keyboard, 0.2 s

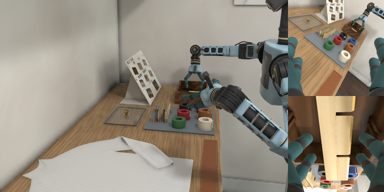R 308 536 1886, -7 94 -32, 99 2 -15, 69, tips 19 -43 131, 19 42 131, -19 43 131, -19 -42 131. L 216 349 1131, -22 21 95, 87 -40 29, 112, tips 19 66 131, 19 -66 131, -19 -66 131, -19 66 131. Base. Camera 629, 0 30 95, 100 0 0

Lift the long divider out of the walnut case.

R> f1
